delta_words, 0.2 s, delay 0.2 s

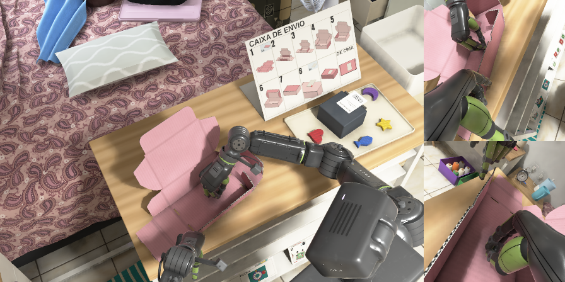R -57 1332 740, -2 100 -1, -78 -2 -62, 0, tips 16 35 121, 22 44 123, 6 42 121, -10 43 56, -22 42 51. L -109 1306 522, 0 100 -5, -17 -5 -98, 72, tips 15 13 123, 15 -106 124, 6 -44 74, -10 -40 66, -22 -39 59. Base. Camera 1347, -4 81 58, 100 5 0

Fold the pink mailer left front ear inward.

R down 16 near 3 tipaway 0t501511497i499497499m500499500r499500499l501500500 L left 44 down 3 near 13 tipaway 0 open 1t500500500i500500500m500500500r500500500l500500500 B500500500
